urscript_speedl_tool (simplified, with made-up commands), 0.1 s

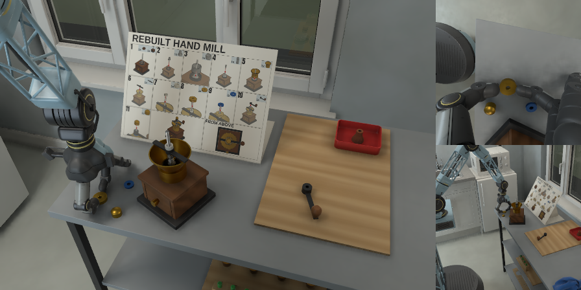R -317 760 678, 0 100 1, 18 0 98, 29, tips 0 -28 157, 30 120 161, 0 24 159, -30 120 161. Base. Camera 769, -2 66 75, 100 3 0

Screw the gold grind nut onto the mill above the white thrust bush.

speedl(in_tool([0.000, 0.000, 0.000, 0.00, 0.00, 0.00]), a=5)
rq_move(217)
set_thumb([0.000, 0.018, 0.003])
set_index([0.000, 0.000, 0.000])
set_middle([0.000, -0.033, 0.007])
set_ring([0.000, 0.000, 0.000])
set_base([0.000, 0.000, 0.00])
